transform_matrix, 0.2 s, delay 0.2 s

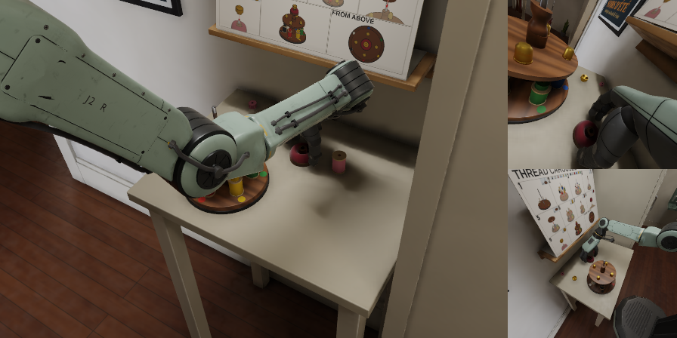R 643 134 32, 0 0 -100, 26 97 0, 69, tips 19 12 149, 31 101 150, 8 101 150, -13 48 79. Camera 41 -454 800, 44 56 -70, 74 -67 -8
matrix: -0.965 0.262 -0.004 0.643 0.262 0.965 0.004 0.134 0.005 0.003 -1.000 0.032; gripper: 0.069; thumb: 0.019 0.012 0.149; index: 0.031 0.101 0.150; middle: 0.008 0.101 0.150; ring: -0.013 0.048 0.079

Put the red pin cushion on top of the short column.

matrix: -0.965 0.263 0.001 0.642 0.263 0.965 0.004 0.133 0.000 0.004 -1.000 0.018; gripper: 0.052; thumb: 0.019 0.024 0.149; index: 0.031 0.092 0.150; middle: 0.008 0.091 0.150
